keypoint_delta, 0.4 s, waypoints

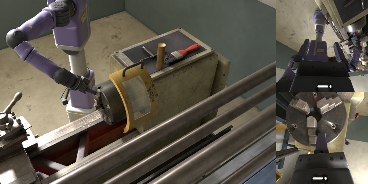R -195 906 967, 66 72 22, -55 26 80, 0. L -21 537 1295, 0 100 0, -18 0 -98, 68. Camera 2093, 1 68 73, 100 -1 0

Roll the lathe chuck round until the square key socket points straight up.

R508496489502498496497500503 L498500501
